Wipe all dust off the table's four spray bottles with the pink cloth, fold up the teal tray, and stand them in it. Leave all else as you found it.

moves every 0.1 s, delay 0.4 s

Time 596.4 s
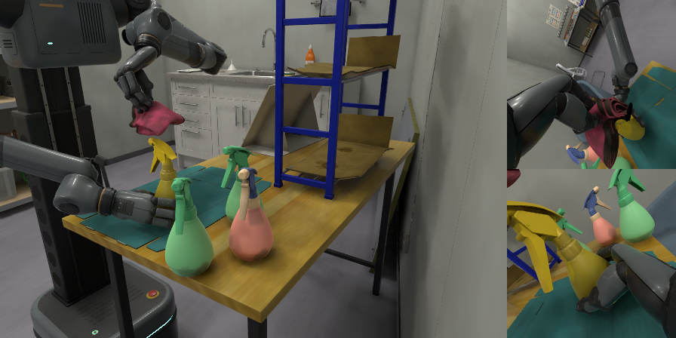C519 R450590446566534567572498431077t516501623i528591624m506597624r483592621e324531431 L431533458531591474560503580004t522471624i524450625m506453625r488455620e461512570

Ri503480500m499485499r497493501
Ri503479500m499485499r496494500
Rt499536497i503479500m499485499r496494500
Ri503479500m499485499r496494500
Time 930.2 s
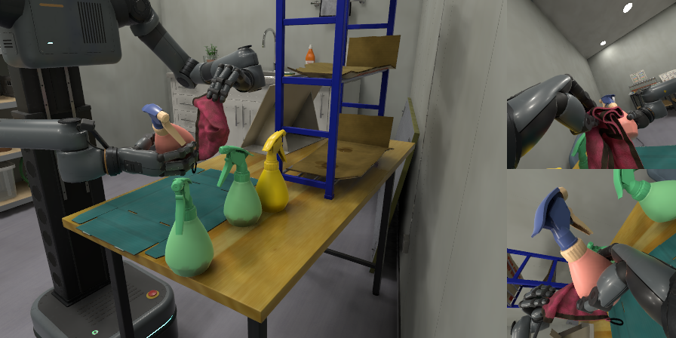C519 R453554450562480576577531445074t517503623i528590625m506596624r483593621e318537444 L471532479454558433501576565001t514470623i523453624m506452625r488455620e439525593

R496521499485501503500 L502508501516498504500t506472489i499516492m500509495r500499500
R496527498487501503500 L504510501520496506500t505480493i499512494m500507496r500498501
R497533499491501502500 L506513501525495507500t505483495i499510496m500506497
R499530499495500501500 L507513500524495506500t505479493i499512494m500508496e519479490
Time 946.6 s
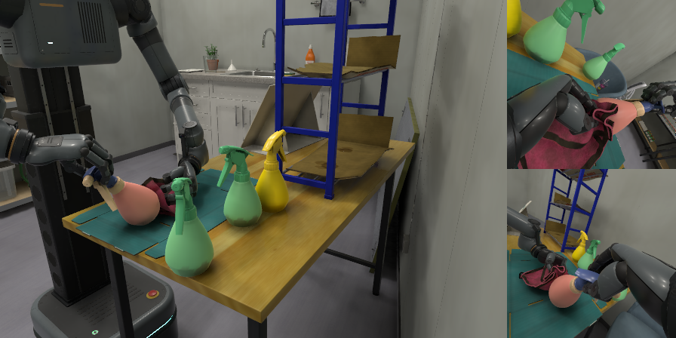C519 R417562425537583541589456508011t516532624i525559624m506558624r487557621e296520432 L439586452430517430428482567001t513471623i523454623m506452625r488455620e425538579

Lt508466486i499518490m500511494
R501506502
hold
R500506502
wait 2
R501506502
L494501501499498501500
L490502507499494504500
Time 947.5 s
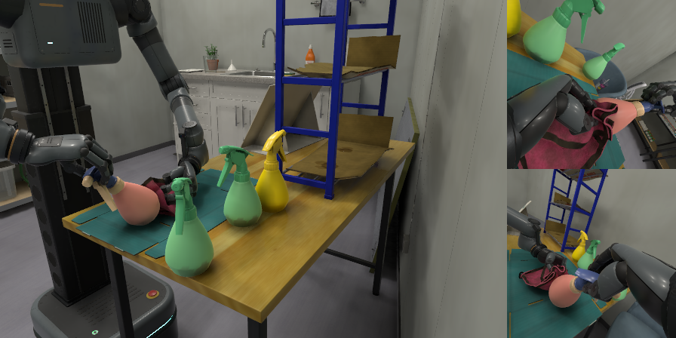C519 R417563424537583540589456508011t516532624i525559624m506558624r487557621e296520432 L439586452430517430428482567000t513470623i523454623m506452625r488457619e426538579

L495501504499496503500
L508500496500504497500
L516500488500510494500
L517500483500513493500t507470488i499517491m500511494
L514500481499513493500t508467486i498519490m500512494
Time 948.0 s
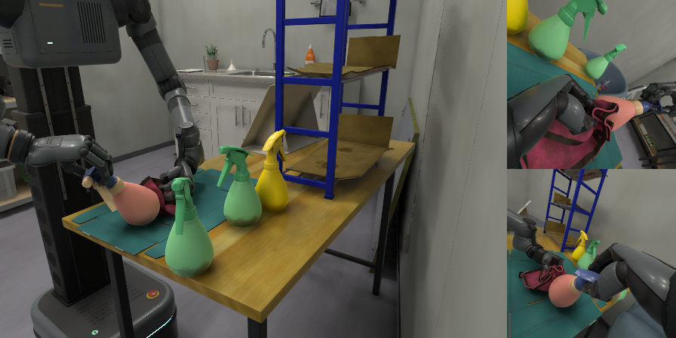C519 R417563424538583541589456508011t516532624i525559624m506558624r487557621e296520432 L436586454433514427426480564000t513469623i523454623m506451625r488456619e422539581

L511500479498512493500
Rt504535484r500498500 L504499488
L495497503501496502500
L488498513502489506500
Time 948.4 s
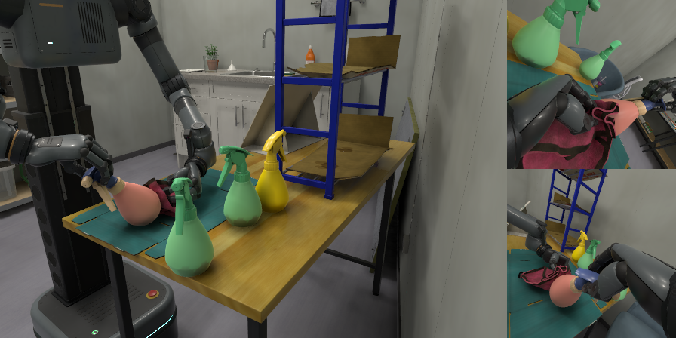C519 R417563424538583540589456508011t518532624i525560624m506557624r487555620e296520432 L443586449424521439436487576001t513470623i523453624m506452625r488457619e429538571

L483499516501487507500
Rt504535484r500496499 L481501515500487508500
L480504512499487509500m500512493
L491504505500494505500
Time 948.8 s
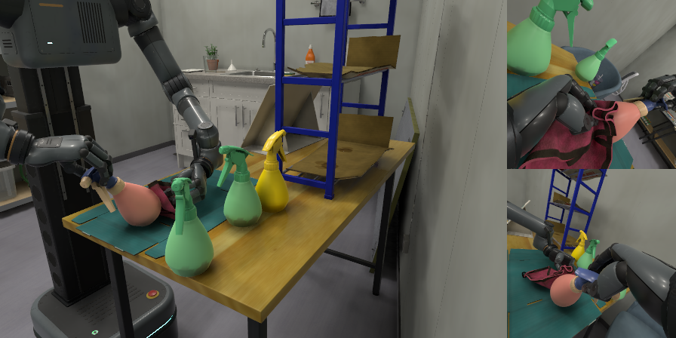C519 R417563424538583540589456508011t517531624i525559624m506558624r487556621e296520432 L442585449424521438435487575000t513470623i523454623m506452625r488457619e429538572

L506502497501504498500
L517501489500510494500
L517501484499512493500t508470488i499517491m500511494
L513501481499513493500t508467485i498519490m500511493
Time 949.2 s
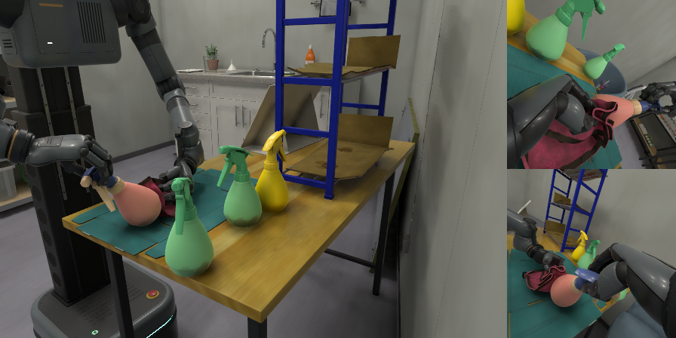C519 R417563424538583540589456508011t518531624i525560624m506558624r487555621e296520432 L436586453433514427426480564000t512469623i523454623m506452625r488456619e421539580

L510500479498512493500
L503499487
Rt501535484m500491496 L495497502501496502500
L487498513502489506500m500511494
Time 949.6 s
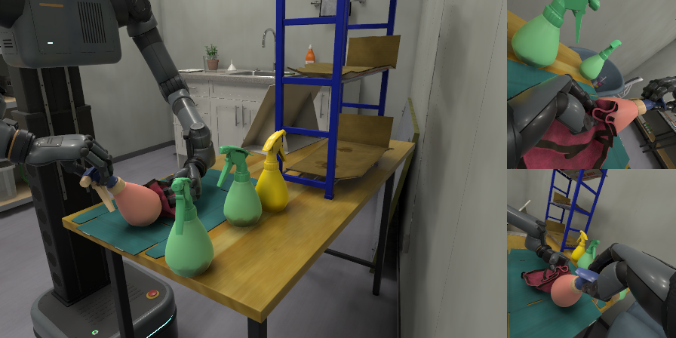C519 R417563424538583540589456508011t518531624i525560624m506557624r487554621e296520432 L442587449425520437434487574000t513470623i523454623m506452625r488457619e426539573

L482499516501487508500
Rr500495498 L480502514500487508500
L480504512499488508500
L490503505500494504500t508467486
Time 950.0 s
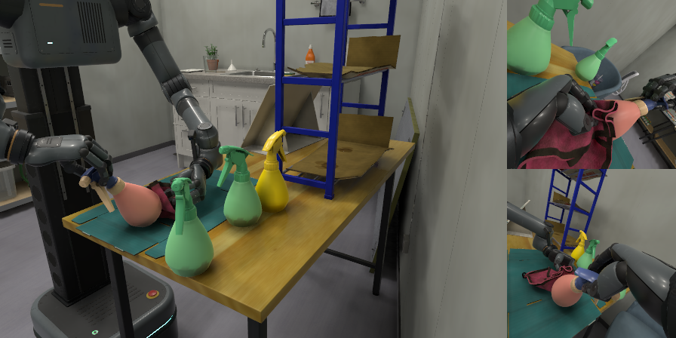C519 R417563424538583540589456508011t517531624i525559624m506558624r487555621e296520432 L442586449425521438435487575000t513470622i523454623m506452625r488456619e428539572

L506500497501503499500
L516499489500510494500t508470488i499516491m500511494
L516500483499512493500t507473490i499514493m500510495r500499501
L513500480499513493500t508470488i499517491m500510494
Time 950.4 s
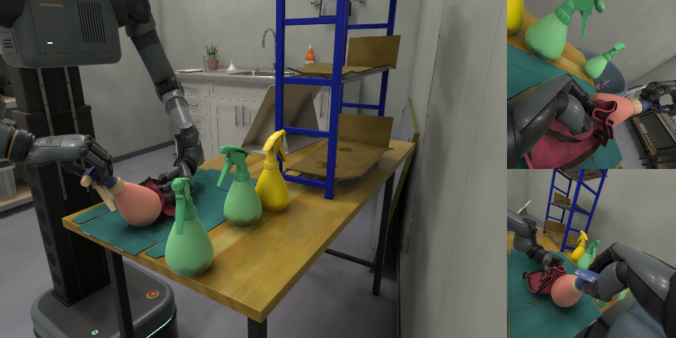C519 R417563424538583540589456508011t517531624i525559624m506558624r487556621e296520432 L435586453433515427426481564000t512470622i523454623m506452625r488456619e420540580

L509499478498513493500t508467486i498519490m500511494r500501500
L504499486498506497500
L496498501500497502500
L492499508502494503500
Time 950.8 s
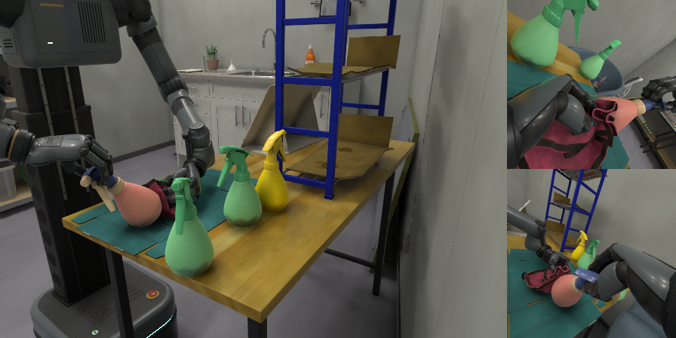C519 R417562424538583540589456508011t517531624i525560624m506557624r487554621e296520432 L442586448424521439436488576000t513470622i523454623m506452625r488456619e428539570

L494500504501496502500
L497500500
hold
hold
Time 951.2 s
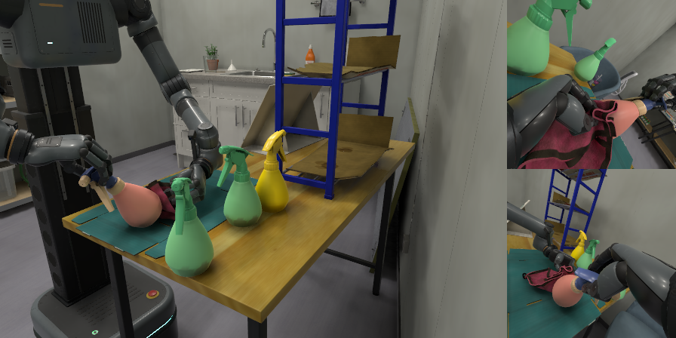C519 R417563424538583540589456508011t517531624i525559624m506558624r487555621e296520432 L442586448423522440437488577000t513470622i523454623m506452625r488457619e429539569

R500502502 L502498502
R500497503500499502500 L507496506
R503492504498499503500 L513493510t508469488i499517491
R506486507495499505500 L517490514t506476492i499513494m500508496r500499501
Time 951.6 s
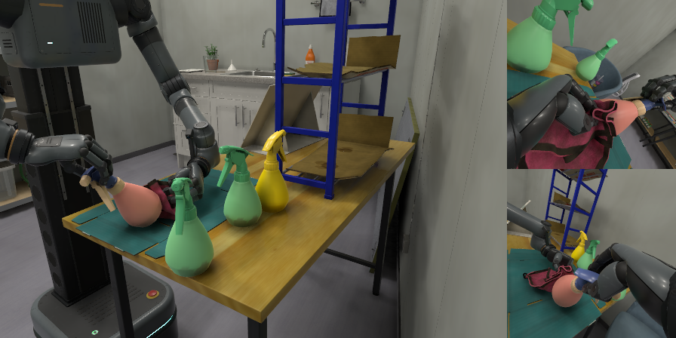C519 R417563424538583540589456508011t517531624i525559624m506558624r487555621e296520432 L442586448424522439436488576000t513470622i523454623m506452625r488457619e428539570

R511480512492499508500 L518487515t506484496i499508496m500506497r500498501
R517473516489500510500 L517486514t505485496r500498501
R527457516487499512500 L514489512
R536442514486499513500e546492469 L510492508
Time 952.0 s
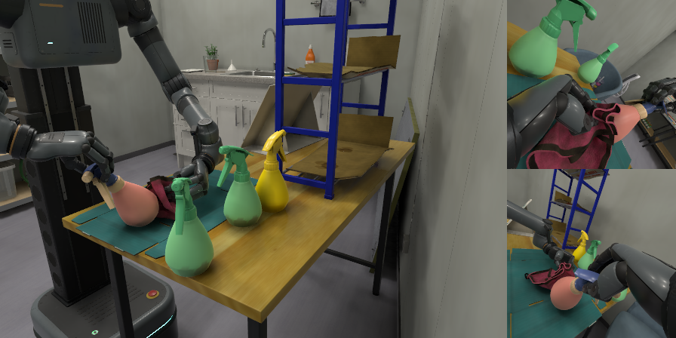C519 R418560426534586538591460510011t517531624i525559624m506558624r487556621e296517430 L447583452424522439436488576001t513470623i523454623m506452625r488457619e430538574

R540437511485499513500 L506496504
R540439510485499513500
R537448508487499511500
R531460505490498509500 L500500500
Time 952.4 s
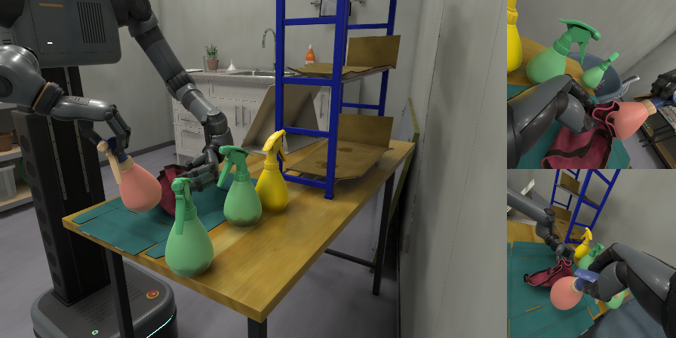C519 R428543432518596521596479517011t517531624i525559624m506558624r487556621e307512418 L453578457424522439436488576001t513470623i523453623m506452625r488455620e432535578

R521477500
R511492497498499501500
R503499497
hold
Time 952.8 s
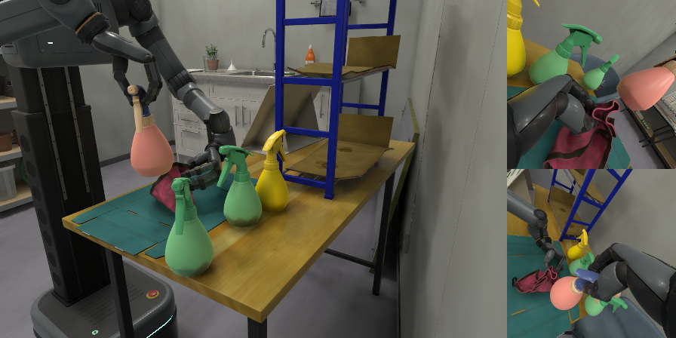C519 R442523435502600504598497520011t516531624i525559624m506558624r487556621e330506409 L454577457424522439436488576001t513470623i523453623m506452625r488455620e432535578

hold
hold
R501500500m500491496r500493497
hold
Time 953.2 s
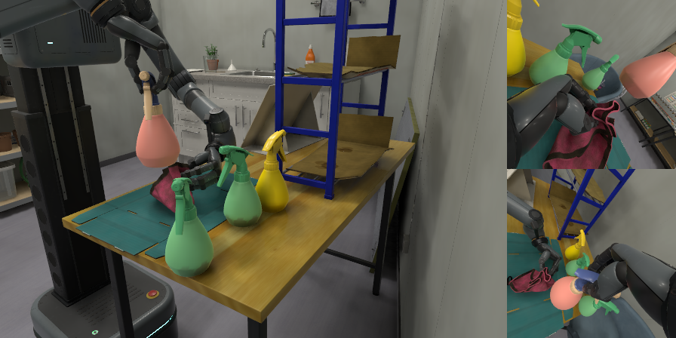C519 R446519434499600500598501522011t516531624i525559624m506558624r487556621e340502407 L453577457424522439436488576001t513470623i523453623m506452625r488455620e432535578

hold
hold
hold
hold
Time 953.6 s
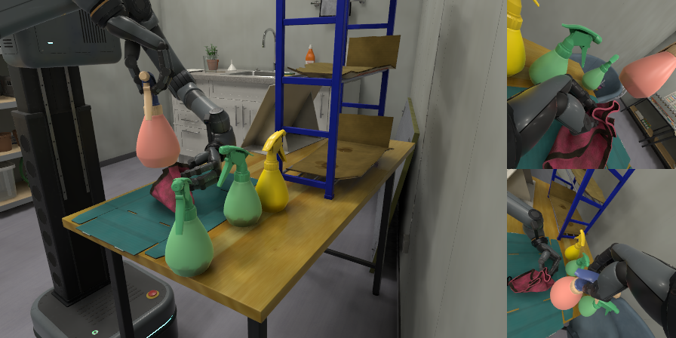C519 R446519434500600500598500522011t516531624i525559624m506558624r487556621e340502407 L454577457424522439436488576001t513470623i523453623m506452625r488455620e432535578

R505494493501500498500
R511488484501500496500
R518482474502500494500
R523477467502500492500
R526474463502500491500
R527475464502500491500
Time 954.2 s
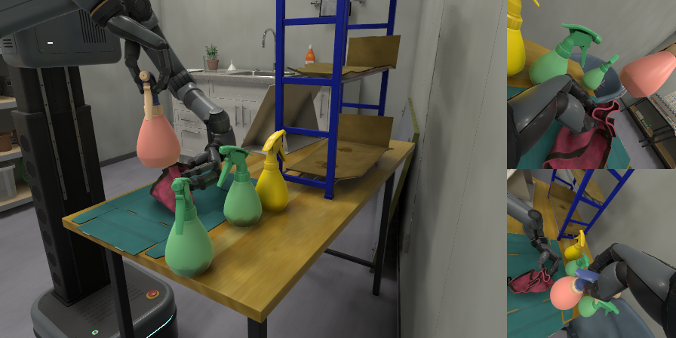C519 R447518433501600501598499522011t516531624i525559624m506558624r487556621e341502407 L454577457424522439436488576001t513470623i523453623m506452625r488455620e432535578

R527481468502500489500
R528487472501501486500
R531500479500501481500
R534512487499501476500
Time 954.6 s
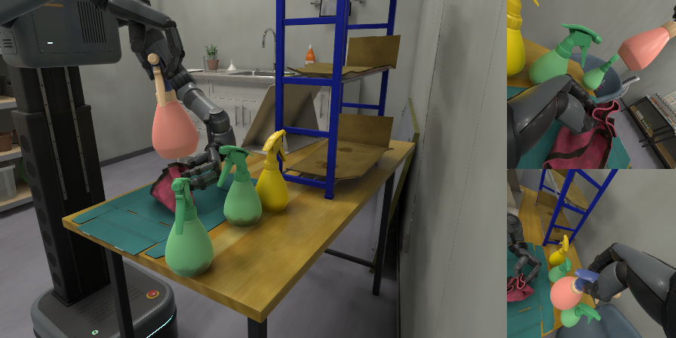C519 R457508420511599504597488522011t516531624i525559624m506558624r487556621e345499406 L454577457424522439436488576001t513470623i523453623m506452625r488455620e432535578

R536523493499501472500
R537528498499501471500
R534533501498503477500
R529533502499505487500
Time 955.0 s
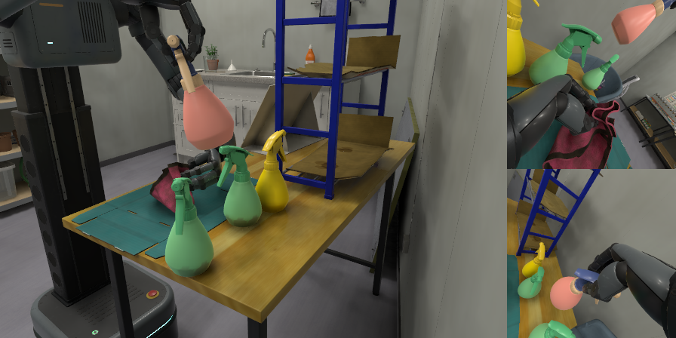C519 R470503408531595506592468521011t516531624i525559624m506558624r487556621e351500408 L454577457424522439436488576001t513470623i523453623m506452625r488455620e432535578

R524536504501507500500
R519537505502510513500
R514539507503513524500
R511541508505514532500
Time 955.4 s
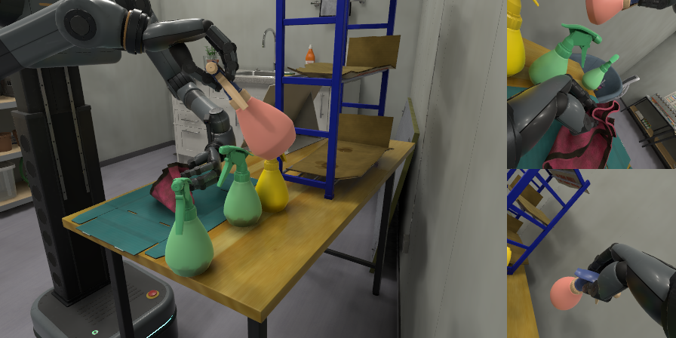C519 R487513406564577504575437520011t516531624i525559624m506558624r487556621e354513417 L454577457424522439436488576001t513470623i523453623m506452625r488455620e432535578

R510543507505515535500
R509545506505514534500
R506541505503511526500
R503533504501507517500
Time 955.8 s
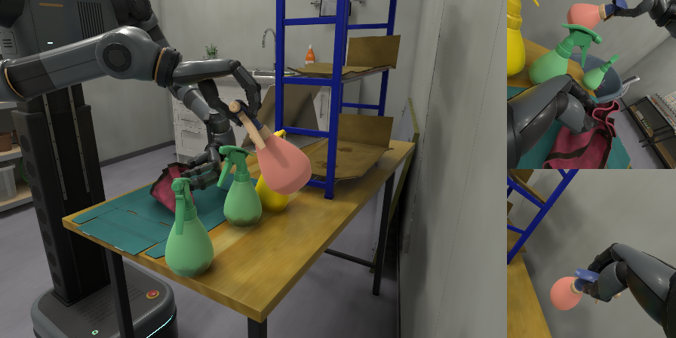C519 R495532407546589499589454505011t516531624i525559624m506558624r487556621e368515426 L454577457424522439436488576001t513470623i523453623m506452625r488455620e432535578

R500526502500504508500
R499520501
R499514500
R500509500500500500500
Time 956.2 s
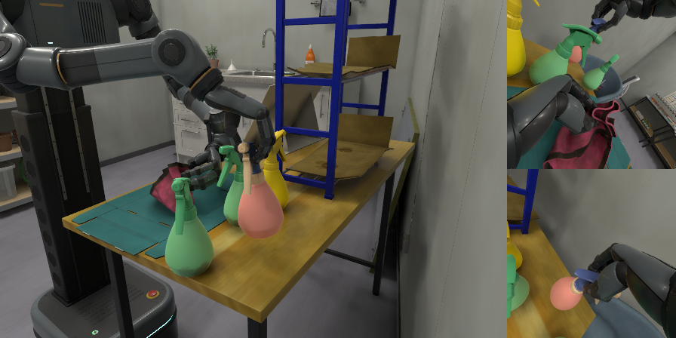C519 R498549409507600500599493488011t516531624i525559624m506558624r487556621e382507432 L454577457424522439436488576001t513470623i523453623m506452625r488455620e432535578

R500506500
R500504501
hold
R499504500
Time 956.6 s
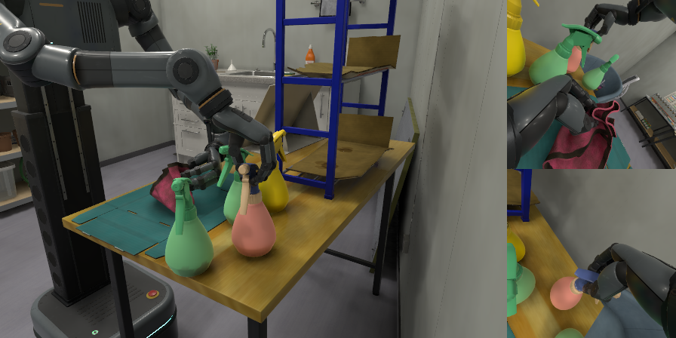C519 R497558410500600500599500484011t516531624i525559624m506558624r487556621e387506436 L454577457424522439436488576001t513470623i523453623m506452625r488455620e432535578

hold
hold
R500500500500500500500
hold
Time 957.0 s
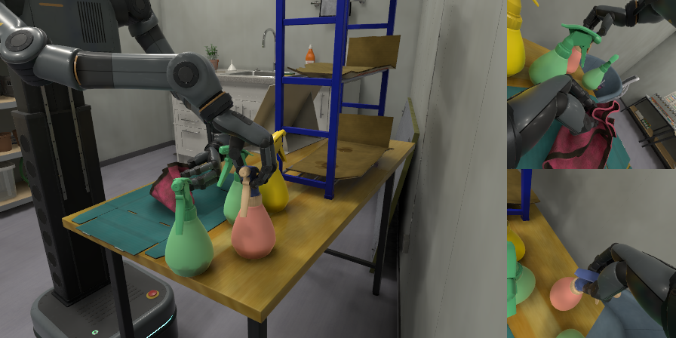C519 R498559410500600500599500484011t516531624i525559624m506558624r487556621e387505436 L453577457424522439436488576001t513470623i523453623m506452625r488455620e432535578

hold
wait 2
R500501500t502523492i499486495m500494498r500495498
Rt500506499i500497499m500499500r500499500
Rt500499500i500501500m500501500r500501500
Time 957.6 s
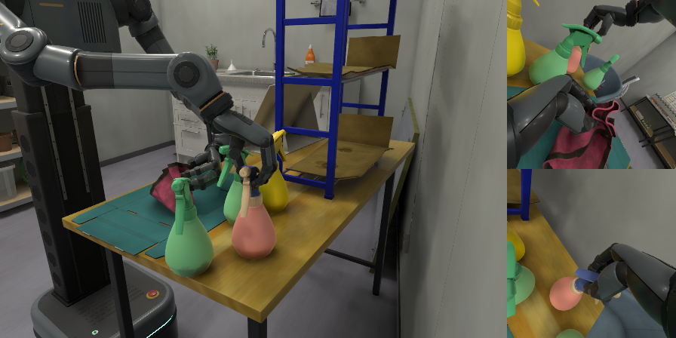C519 R498559410500600500599500484011t516531624i525559624m506558624r487556621e387505436 L454577457424522439436488576001t513470623i523453623m506452625r488455620e432535578

Rt500499500i500501500m500501500r500501500
Rt500499500i500502500m500502500r500502500
Rt500498500i500502500m500503500r500503500
Rt500494500i501507500m500508500r499509499
Rt500490499i501513500m500513500r499516499
Rt500491499i501512500m500512500
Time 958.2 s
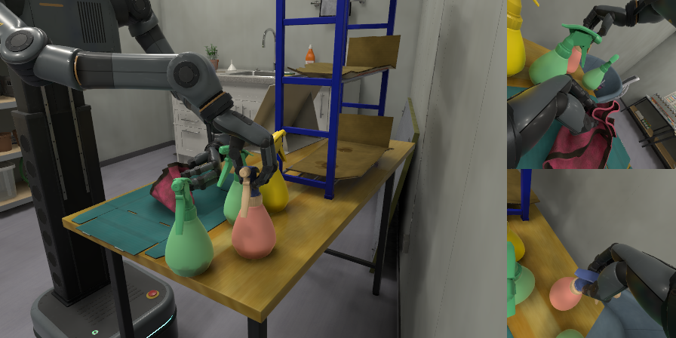C519 R498559410500600500599500484015t517529624i525562624m506560625r486558622e387505436 L454577457424522439436488576001t513470623i523453623m506452625r488455620e432535578

R500499500i501507500r499509500
Rt500498500i500501500
hold
R500499500
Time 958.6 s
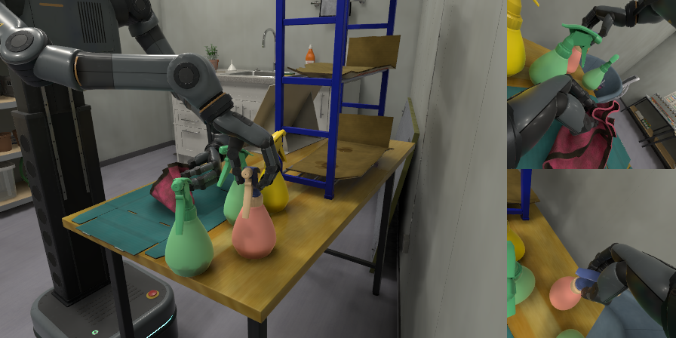C519 R498559410500600500599500484036t516520623i526573624m506572625r485572621e387505436 L454577457424522439436488576001t513470623i523453623m506452625r488455620e432535578

R499497500
R499492500
R499483500
R500475500
R500471500
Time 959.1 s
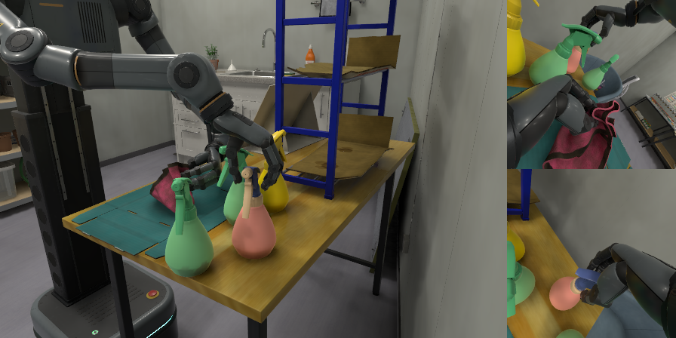C519 R498559410500600500599500484040t516518623i526574624m506575625r485575621e387505436 L454577457424522439436488576001t513470623i523453623m506452625r488455620e432535578

R500473500
R500484500
R500496500
hold
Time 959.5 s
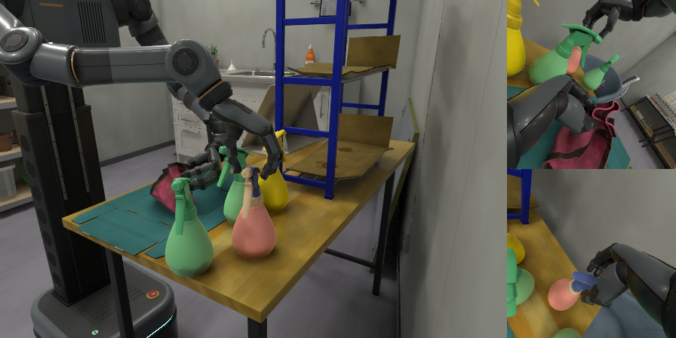C519 R497551410500600500599500484040t516518623i526574624m506575625r485575621e386504433 L454577457424522439436488576001t513470623i523453623m506452625r488455620e432535578

hold
R491498496t500497500i500504500m500504500r500504500
R479496490t500491500i501510500m500509500r499509500
R467495484t500488500i501512500m500512500r499512500
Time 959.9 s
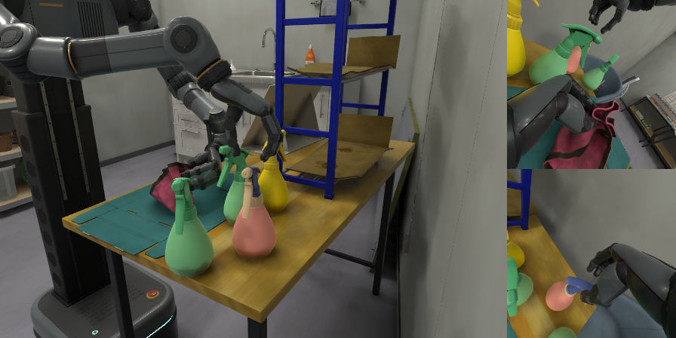C519 R497545410500600500599500484040t516518623i526574624m506575625r485575621e386504433 L454577457424522439436488576001t513470623i523453623m506452625r488455620e432535578

R459493480
R455493478
R456493478m500501500r500501500
R464494483
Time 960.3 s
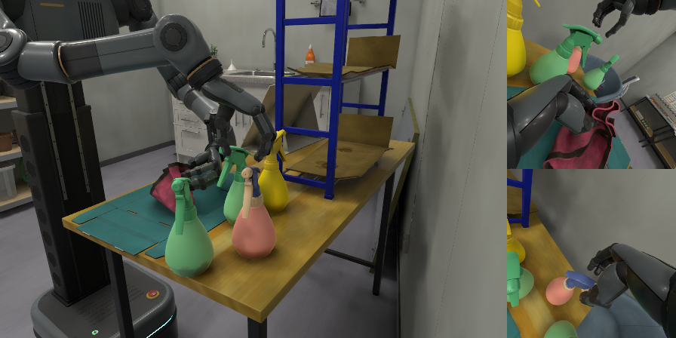C519 R492544407500600500599500484051t516513624i527581625m506581625r484581621e382506430 L454577457424521439436488576001t513470623i523453623m506452625r488455620e432535578

R475496488
R487498494
R496499498
hold
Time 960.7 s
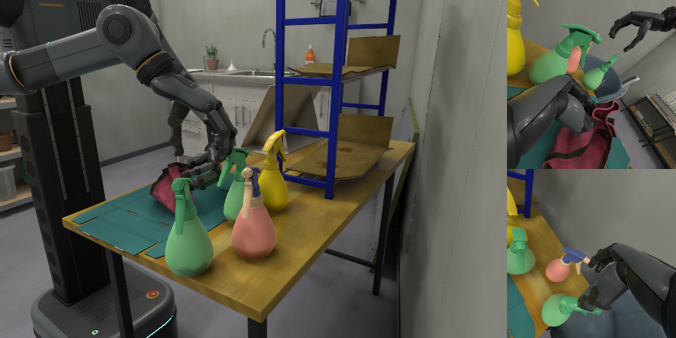C519 R472541397501600500599499484065t516506623i527587624m506587625r484587621e363514421 L453577457424522439436488576001t513470623i523453623m506452625r488455620e432535578

hold
R498510500500492500500t501504500i500496500m500497500r500497500
R496522499500485500500t501506500i499494500m500495500r500495500
R495529499500489500500m500495500
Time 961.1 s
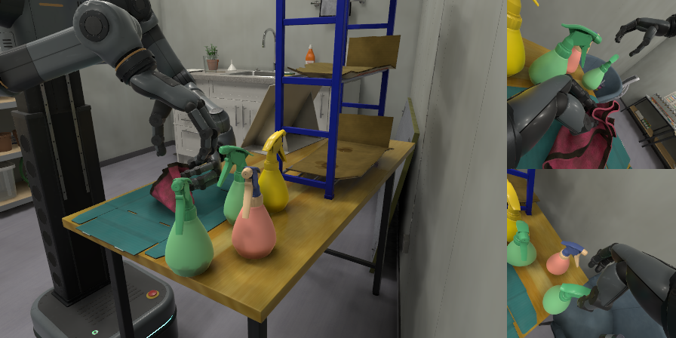C519 R469540395500600500599500484065t516506623i527587624m506587625r484587621e360514420 L454577457424522439436488576001t513470623i523453623m506452625r488455620e432535578

R497530499t500505500i499495500m500495500r500495500
R498527500t500504500i500495500m500495500r500495500
R498522501t500504500i500495500m500495500r500495500
R499516501500500500500t500504500i500495500m500495500r500495500
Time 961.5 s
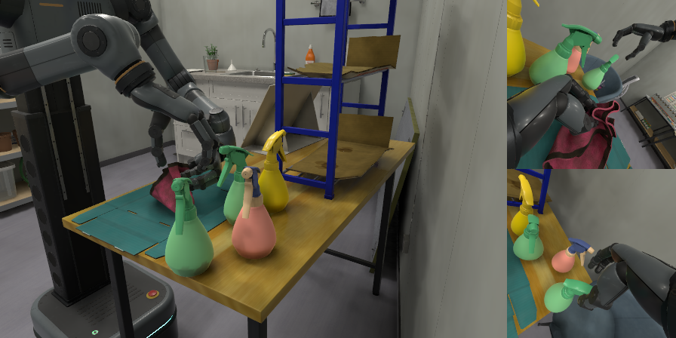C519 R467548395500600500600500498055t517511623i527582624m506583625r484583621e359515420 L454577457424522439436488576001t513470623i523453623m506452625r488455620e432535578

R500512500t500504500i500495500m500495500r500495500
R500507500t500504500i500496500m500495500r500495500
Rt500504500i500496500m500495500r500495500
Rt500504500i500496500m500495500r500495500
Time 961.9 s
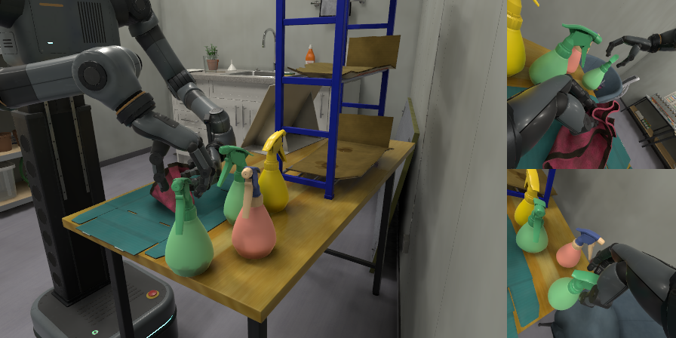C519 R467557395500600500600500498046t517515623i526576624m506578625r485578621e358517422 L454577457424522439436488576001t513470623i523453623m506452625r488455620e432535578

Rt500504500i500496500m500495500r500495500
Rt500504500i500496500m500495500r500495500
Rt500504500i500496500m500495500r500495500
Rt500504500i500496500m500495500r500495500
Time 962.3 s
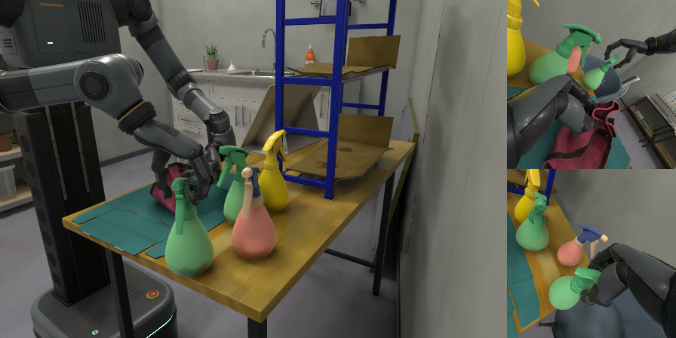C519 R467560395500600500600500499034t517520623i526570624m506571625r485571621e358518423 L454577457424522439436488576001t513470623i523453623m506452625r488455620e432535578

Rt500504500i500496500m500495500r500495500
Rt500504500i500496500m500495500r500495500
Rt500504500i500496500m500494500r500495500
Rt500505500i500496500m500494500r500495500
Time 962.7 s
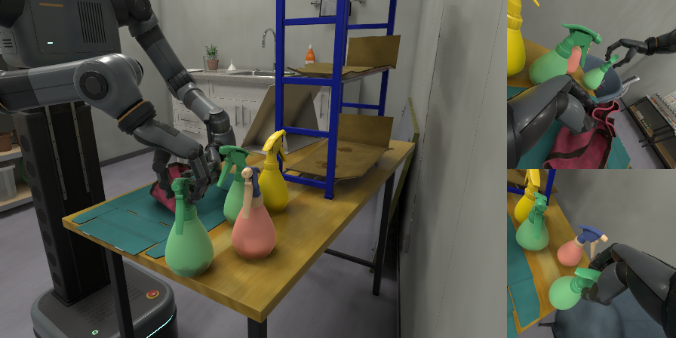C519 R467560395500600500600500499024t517524624i525566624m506565625r486565621e358518423 L454577457424522439436488576001t513470623i523453623m506452625r488455620e432535578

Rt500505500i500496500m500497500r500495500
Rt499500500i500495500m500500499r500495500
Rt500508498i500497499m500496498r500496500
Rt502522493i499490496m500492497
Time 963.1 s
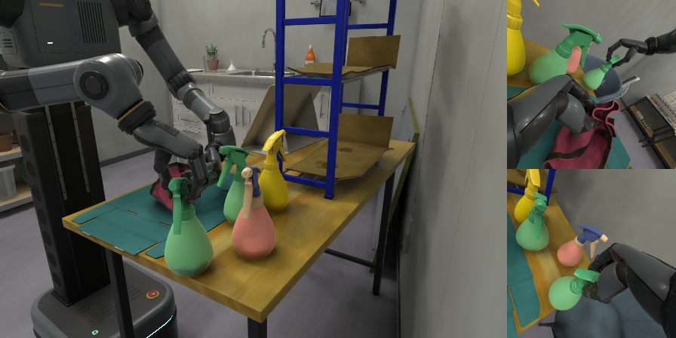C519 R467560395500600500600500499015t517528624i525561625m506559625r486559621e358518423 L454577457424522439436488576001t513470623i523453623m506452625r488455620e432535578

Rt504535485i499484492m500489495r500495498
Rt504536484i499482492m500489495r500494497
Rt504536484i498481492m500488495
Rt504535484
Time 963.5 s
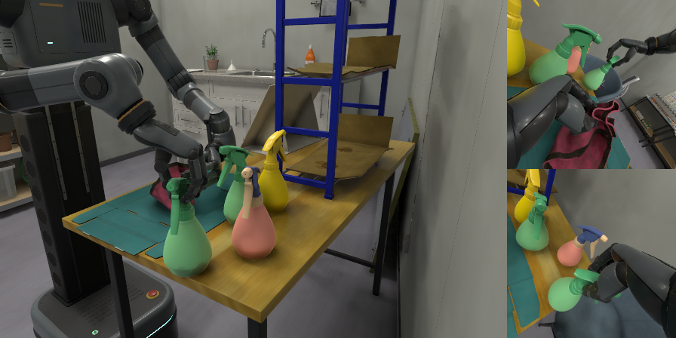C519 R467560395500600500600500499013t517529624i525559625m506557625r487555622e358518423 L454577457424522439436488576001t513470623i523453623m506452625r488455620e432535578

R500498500m500488494
R500489500i498480491
R500476500
R501461500
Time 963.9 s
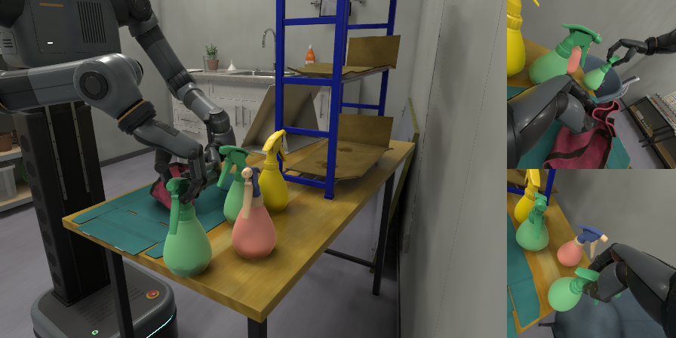C519 R467560395500600500600500499011t518531623i525559624m506557625r487554621e358518423 L454577457424522439436488576001t513470623i523453623m506452625r488455620e432535578

R501451499500499501500
R498447497500497502500
R495448495500493505500
R489450489500485510500
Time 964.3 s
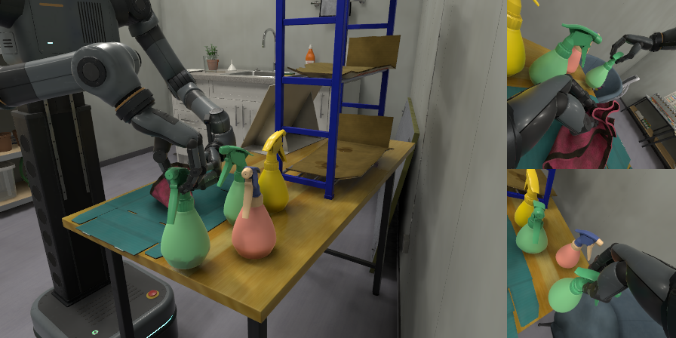C519 R467553395500600500600500498011t518531623i525559624m506557625r487554621e358517422 L454577457424522439436488576001t513470623i523453623m506452625r488455620e432535578

R484451485499476515500
R480456487499469517500
R479462494500465516500
R482473507501464512500
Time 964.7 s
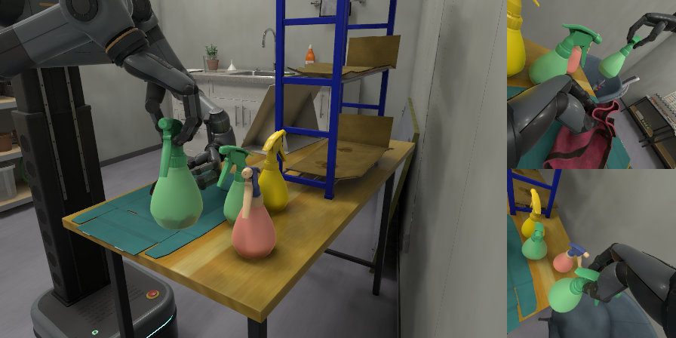C519 R464528393492600499599508510011t518531623i525559624m506557625r487554621e363505415 L454577457424522439436488576001t513470623i523453623m506452625r488455620e432535578

R484484518503464508500e511480501
R481491518505463504500e499481494
R476494514508462502500e492477489
R476497517508463505500e494476492
